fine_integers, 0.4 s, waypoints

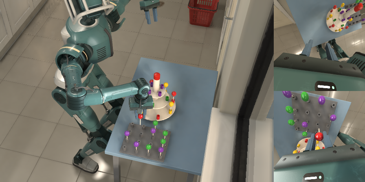R 433 -276 174, 0 0 -100, -87 -49 1, 26. L 294 259 353, 31 -29 -91, -42 -90 15, 44. Base. Camera 821 -1385 1577, -24 65 -72, 93 36 2
43252,-27583,17444,27106,-15775,-24,2558,29447,25891,35316,28038,-5748,5434,4408,0,0,0

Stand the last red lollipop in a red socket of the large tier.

47880,-15621,14606,27159,-15817,-9,110,29443,25877,35322,28031,-5750,5432,4408,-1,1,0
